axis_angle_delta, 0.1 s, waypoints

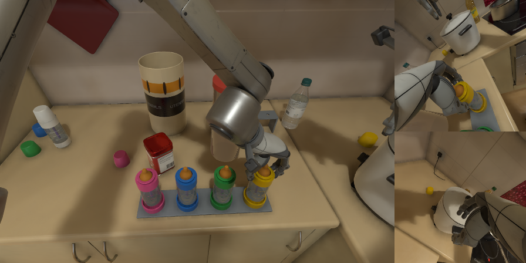R 505 -362 283, 0 0 -100, 26 -97 0, 49, tips 13 18 134, 26 84 135, 7 84 135, -11 44 71. L 453 -108 131, 1 0 -100, -45 89 0, 47, tips 13 -18 134, 26 -82 135, 6 -81 135, -11 -47 60. Base. Head 10 42. Camera 135 12 546, 73 12 -67, 17 -99 0

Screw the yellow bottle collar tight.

right position: 0.1 0.0 0.0; gripper: 4.9; thumb: 0.0 0.0 0.0; index: 0.0 0.0 0.0; ring: 0.0 0.0 0.0
left rotation: 0.35 0.89 -0.29 0.3; gripper: 3.5; thumb: 0.0 0.1 0.0; index: 0.0 -0.1 0.0; middle: 0.0 0.0 0.1; ring: 0.0 0.0 0.0
base: 0.0 0.0 0.0
head: -0.5 0.0
